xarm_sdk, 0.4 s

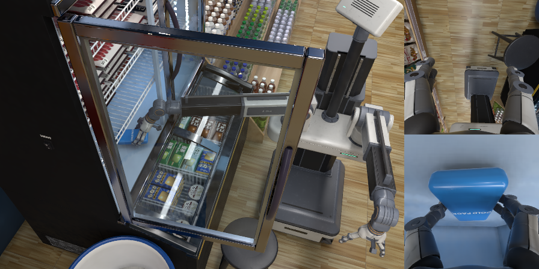R 352 -941 762, 19 -53 -83, 94 35 0, 84, tips 0 -52 145, 12 48 146, -12 48 147. L 684 169 877, 0 0 -100, 0 -100 0, 126, tips 0 75 145, 12 -74 147, -12 -74 147. Camera 1449 -236 2251, -62 -19 -76, -30 95 0
right.set_servo_cartesian([351.5, -941.3, 761.8, -179.9, 34.4, 110.4])
right.set_gripper_position(563)
right.move_thumb(0.0, -52.4, 145.3)
right.move_index(11.5, 48.2, 146.4)
right.move_middle(-11.5, 48.3, 146.8)
left.set_servo_cartesian([683.5, 168.7, 877.0, -179.9, 0.1, 0.0])
left.set_gripper_position(850)
left.move_thumb(0.0, 75.2, 145.4)
left.move_index(11.5, -74.1, 146.5)
left.move_middle(-11.5, -74.1, 146.5)

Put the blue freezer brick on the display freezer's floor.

right.set_servo_cartesian([352.8, -943.4, 762.2, -179.8, 34.6, 110.4])
right.set_gripper_position(463)
right.move_thumb(0.0, -20.0, 141.3)
right.move_index(11.5, 19.5, 142.5)
right.move_middle(-11.5, 23.7, 143.9)
left.set_servo_cartesian([683.3, 169.2, 877.0, -180.0, 0.1, 0.0])
